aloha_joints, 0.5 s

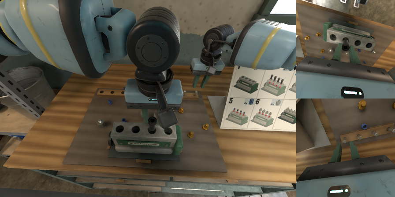R joints 126 27 -105 69 -79 83 -141, 626 -203 99, 0 0 -100, -1 100 0, 26. L joints 135 16 -91 112 108 -87 97, 374 3 190, 0 -1 -100, -1 100 -1, 23. Torso joints 400. Base. Head 3 48. Camera 195 4 472, 67 4 -74, 6 -100 0
[2.362, 0.272, -1.583, 1.954, 1.881, -1.518, 1.684, 0.21, 2.198, 0.471, -1.830, 1.198, -1.372, 1.442, -2.455, 0.24, 0.400, 0.000, 0.000, 0.000, 0.056, 0.839]

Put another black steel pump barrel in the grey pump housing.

[2.322, 0.271, -1.617, 1.978, 1.827, -1.486, 1.702, 0.00, 2.198, 0.471, -1.830, 1.198, -1.372, 1.442, -2.455, 0.24, 0.400, 0.000, 0.000, 0.000, 0.055, 0.839]
